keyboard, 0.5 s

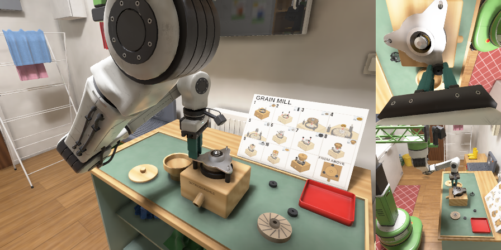R 15 345 596, 0 100 0, -43 0 -90, 25. Camera 516, -1 38 92, 100 3 0

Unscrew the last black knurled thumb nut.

> q4 z10
